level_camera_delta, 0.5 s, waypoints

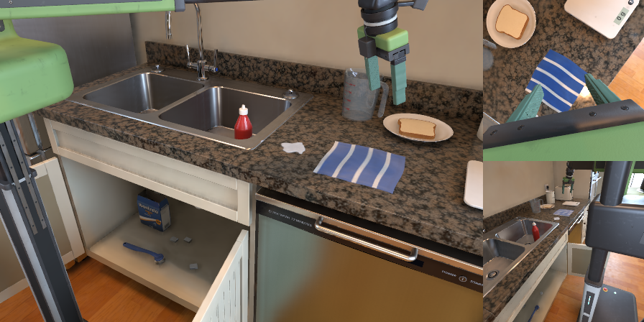R 326 288 799, 29 95 10, 28 1 -96, 81. Camera 1417, 0 51 86, 100 0 0

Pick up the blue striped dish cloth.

R502497542501490496500
